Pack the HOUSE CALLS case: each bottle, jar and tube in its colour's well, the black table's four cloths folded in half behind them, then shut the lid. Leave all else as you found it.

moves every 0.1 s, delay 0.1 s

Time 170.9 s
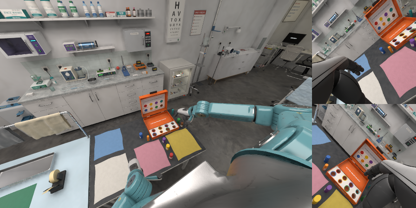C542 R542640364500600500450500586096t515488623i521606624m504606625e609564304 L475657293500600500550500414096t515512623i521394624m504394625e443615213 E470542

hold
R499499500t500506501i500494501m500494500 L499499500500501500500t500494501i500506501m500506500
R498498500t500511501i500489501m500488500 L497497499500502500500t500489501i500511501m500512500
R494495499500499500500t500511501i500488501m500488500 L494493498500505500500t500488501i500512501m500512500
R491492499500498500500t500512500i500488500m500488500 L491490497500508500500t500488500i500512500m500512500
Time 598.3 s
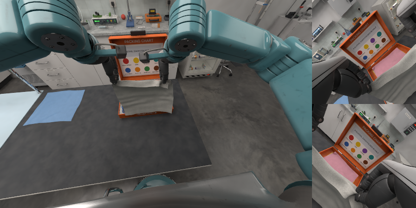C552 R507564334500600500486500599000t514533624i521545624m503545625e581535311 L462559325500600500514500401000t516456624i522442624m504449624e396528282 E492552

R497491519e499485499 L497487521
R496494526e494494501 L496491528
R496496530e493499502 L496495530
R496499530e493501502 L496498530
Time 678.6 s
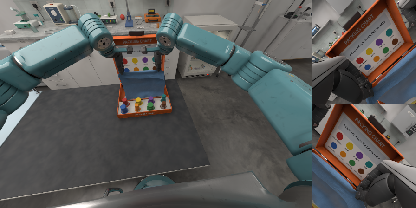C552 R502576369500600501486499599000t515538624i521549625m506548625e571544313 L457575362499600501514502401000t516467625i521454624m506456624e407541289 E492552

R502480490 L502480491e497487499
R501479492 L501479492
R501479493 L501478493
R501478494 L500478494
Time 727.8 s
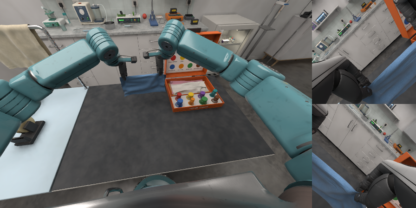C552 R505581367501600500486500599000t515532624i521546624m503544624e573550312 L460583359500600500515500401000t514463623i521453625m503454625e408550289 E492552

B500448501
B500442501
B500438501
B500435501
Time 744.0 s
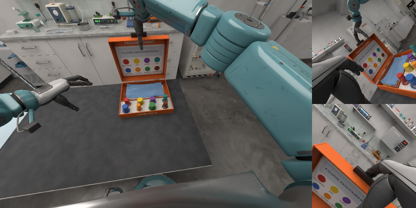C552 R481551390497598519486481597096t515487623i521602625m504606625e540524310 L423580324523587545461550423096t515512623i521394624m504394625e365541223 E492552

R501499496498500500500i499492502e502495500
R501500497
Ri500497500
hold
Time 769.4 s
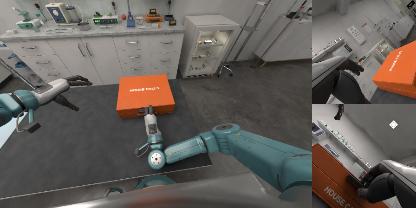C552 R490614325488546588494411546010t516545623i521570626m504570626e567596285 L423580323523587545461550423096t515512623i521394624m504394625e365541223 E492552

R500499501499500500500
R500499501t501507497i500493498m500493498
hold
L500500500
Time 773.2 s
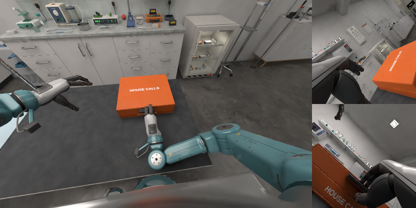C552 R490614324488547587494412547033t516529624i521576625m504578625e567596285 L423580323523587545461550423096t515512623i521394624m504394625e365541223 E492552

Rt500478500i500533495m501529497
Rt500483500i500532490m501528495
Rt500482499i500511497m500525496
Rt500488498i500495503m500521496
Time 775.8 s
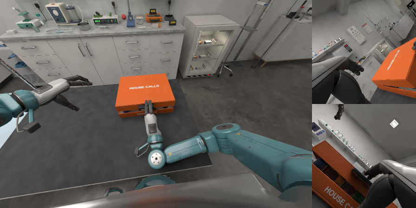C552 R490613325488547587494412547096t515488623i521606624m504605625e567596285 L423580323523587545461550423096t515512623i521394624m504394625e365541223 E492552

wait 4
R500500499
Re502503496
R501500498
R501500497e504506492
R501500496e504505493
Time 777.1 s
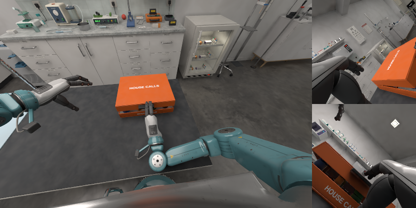C552 R491613322488549586493413549096t515488623i521606624m504606625e569598282 L423579323523587545461550423096t515512623i521394624m504394625e365541223 E492552

R508495494492500499500
R508493498491501499500
R508492501491500499500
R507491503491500498500
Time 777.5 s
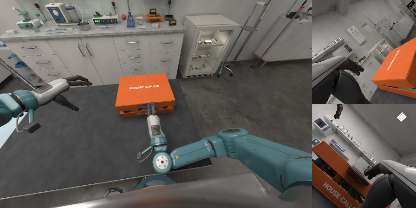C552 R494612319489558580492419558096t515488623i521606624m504606625e573598282 L423579323523587545461550423096t515512623i521394624m504394625e365541223 E492552

R507491504491500498500
R507490504491500499500
R507490504491500499500
R507489505492500499500e505492508
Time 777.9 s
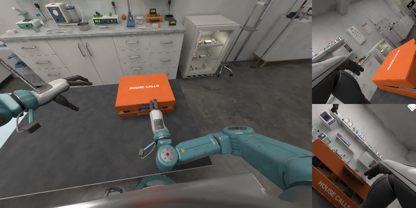C552 R497608321490569572490428568096t515488623i521606624m504606625e577595283 L423580323523587545461550423096t515512623i521394624m504394625e365541223 E492552

R508486507492500499500e506490510
R509482509492500499500e506489510
R510479510492500499500e506488510
R511477511493500499500
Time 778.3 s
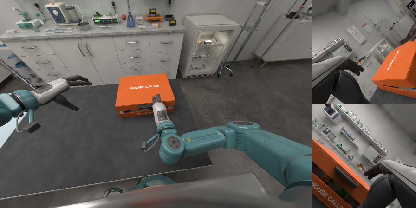C552 R500603323491577563489437577096t515488623i521606624m504606625e579592287 L423579323523587545461550423096t515512623i521394624m504394625e365541222 E492552

R511477511493500499500
R510477511493500499500
R510477511493501499500
R510477510493501499500
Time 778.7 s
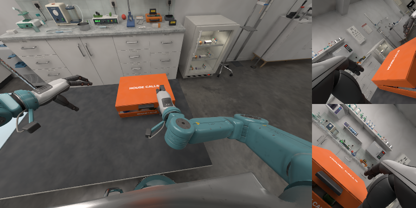C552 R505593327492584554488445583096t515488623i521606624m504606625e582586291 L423579323523587545461550423096t515512623i521394624m504394625e365541223 E492552

R509476510493500499500e502483513
R509476509493500498500
R509475508493500499500e501480514
R508478506493500499500e501481513
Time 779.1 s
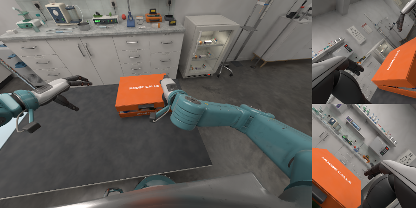C552 R509583331494589545487455588096t515488623i521606624m504606625e582580296 L423580323523587545461550423096t515512623i521394624m504394625e365541223 E492552

R507481505494500499500
R505487504496500499500
R503492503
R501496502499500500500
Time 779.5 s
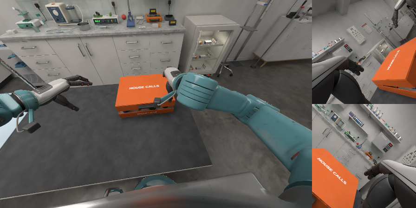C552 R512576333495593537487463592096t515488623i521606624m504606625e583574300 L423579323523587545461550423096t515512623i521394624m504394625e365541223 E492552

R500498501
hold
hold
hold
hold
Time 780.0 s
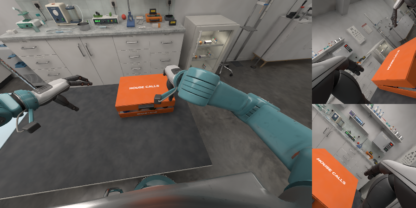C552 R512574333495593536487464592096t515488623i521606624m504606625e582573301 L423579323523587545461550423096t515512623i521394624m504394625e365541223 E492552

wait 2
R499502499
R497505499
R494509498
R490513496
R486518495501500500500
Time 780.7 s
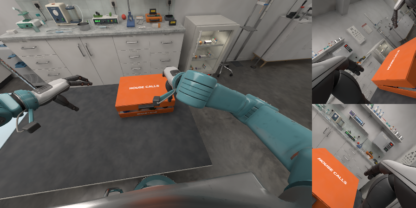C552 R511576333495593536487463592096t515488623i521606624m504606625e582574300 L423579323523587545461550423096t515512623i521394624m504394625e365541223 E492552

R484522494
R483523494501500501500
R483523493e489510496
R483523493501500500500
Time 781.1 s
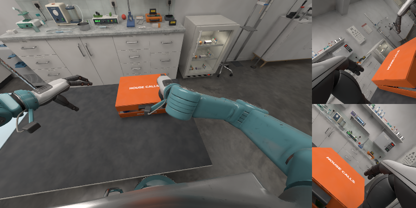C552 R505585331495593537487462592096t515488623i521606624m504606625e577579299 L423579323523587545461550423096t515512623i521394624m504394625e365541223 E492552

R483524494501500500500
R483525494
R485524495
R488521497
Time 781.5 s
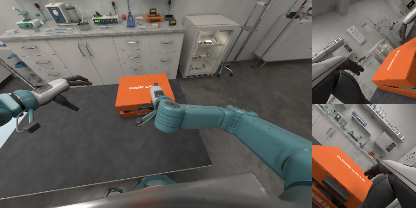C552 R497595328495592538487461591096t515488623i521606624m504606625e572584296 L423579323523587545461550423096t515512623i521394624m504394625e365541223 E492552

R492517499
R495512499
R497507499
R498503500
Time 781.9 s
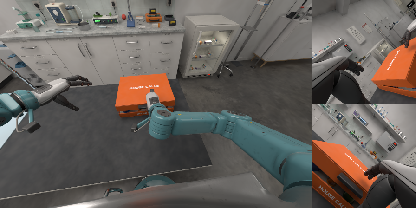C552 R493602327495592538487461591096t515488623i521606624m504606625e570587294 L423579323523587545461550423096t515512623i521394624m504394625e365541223 E492552

R499501500
hold
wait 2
R501501500
R500502500501500500500e501498501
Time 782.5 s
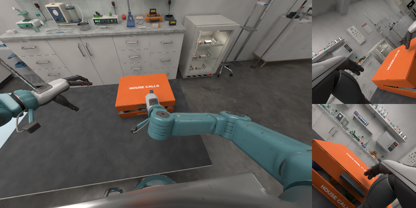C552 R493603327494592538487461591096t515488623i521606624m504606625e570588294 L423579323523587545461550423096t515512623i521394624m504394625e365541223 E492552

R500503500
R500504500
R500505500
R500506500
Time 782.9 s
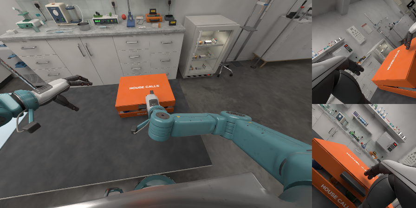C552 R493605327494592539487460591096t515488623i521606624m504606625e570587294 L423580323523587545461550423096t515512623i521394624m504394625e365541223 E492552

R500506499
R500506499
R500506500
R501506500
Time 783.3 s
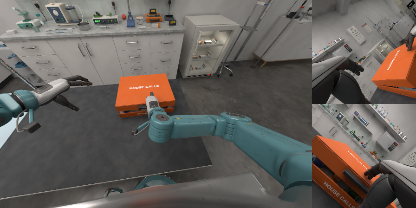C552 R493607327495592539487461591096t515488623i521606624m504606625e570588293 L423580323523587545461550423096t515512623i521394624m504394625e365541223 E492552

R501506500
R500506500
R500506500
R500506499m500501501
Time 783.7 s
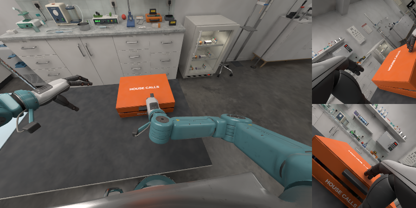C552 R493609327495592539487460591096t515488623i521606624m504606625e571589292 L423580323523587545461550423096t515512623i521394624m504394625e365541223 E492552

R500506499
R500506500
R500506500
R500507500m500499500
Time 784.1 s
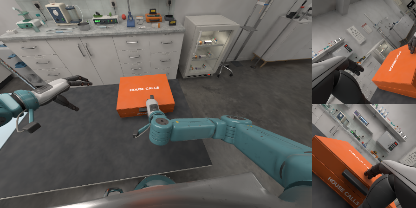C552 R493612327494592539487460591096t515488623i521606624m504608626e571590291 L423580323523587545461550423096t515512623i521394624m504394625e365541223 E492552

R501508501
R500500501500500500500m500497500
R500499501499500500500i501498501m500496501
R500500501498500500500m500496501
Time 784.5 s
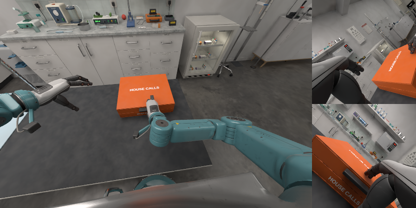C552 R493612327494591541487458590096t515488623i521607624m504609625e572591291 L423580323523587545461550423096t515512623i521394624m504394625e365541223 E492552

Rm500497501
hold
Rm500496501
Ri500499500
hold
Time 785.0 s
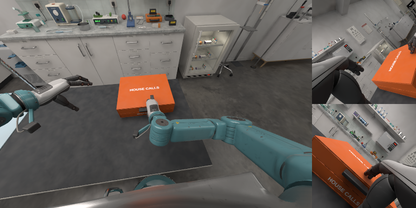C552 R493612327494591540487459590096t515488623i521606624m504607625e572590291 L423580323523587545461550423096t515512623i521394624m504394625e365541223 E492552

R500499500m500496501
R501497500
R500491500
R500486500
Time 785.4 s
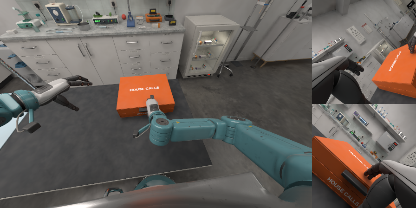C552 R493611327494592540487460591096t515488623i521605624m504605626e572590291 L423580323523587545461550423096t515512623i521394624m504394625e365541223 E492552

R500479500499500500500i500501500m500501499
R502475501m500502499
R505475502m500503499e499489510
R510476504500500499500
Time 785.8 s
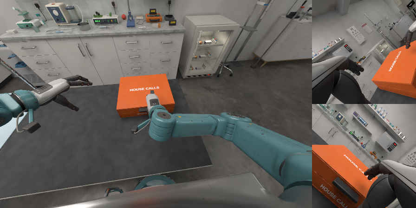C552 R494602327494592539487461591096t515488623i521606624m504605625e570588293 L423580323523587545461550423096t515512623i521394624m504394625e365541223 E492552

R514477505499500499500m500501500
R515478506
R516479506
R516478506
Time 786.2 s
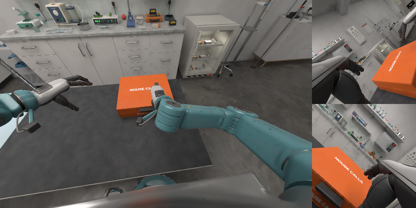C552 R500592329495592538487462591096t515488623i521606624m504607625e573584296 L423579323523587545461550423096t515512623i521394624m504394625e365541223 E492552

R516478506499501500500
R516479505
R516479506499500499500
R515479506e511486506
